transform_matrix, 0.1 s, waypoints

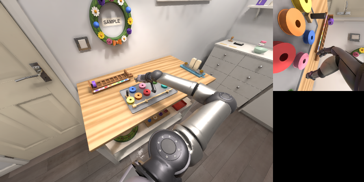R 416 -512 68, 31 -57 -76, 89 46 1, 67, tips 12 0 105, 20 79 106, 5 79 105, -8 34 55. Base. Head -50 45. Camera 101 -65 517, 45 -54 -71, -77 -64 0
matrix: -0.344 0.885 0.313 0.416 0.675 0.465 -0.573 -0.512 -0.653 0.014 -0.757 0.068; gripper: 0.067; thumb: 0.012 0.000 0.105; index: 0.020 0.079 0.106; middle: 0.005 0.079 0.105; ring: -0.008 0.034 0.055
base: 0.000 0.000 0.000
head: -0.881 0.792

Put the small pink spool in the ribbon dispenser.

matrix: -0.354 0.880 0.316 0.412 0.655 0.474 -0.588 -0.516 -0.667 -0.001 -0.745 0.050; thumb: 0.013 0.001 0.105; middle: 0.005 0.078 0.105
head: -0.869 0.787
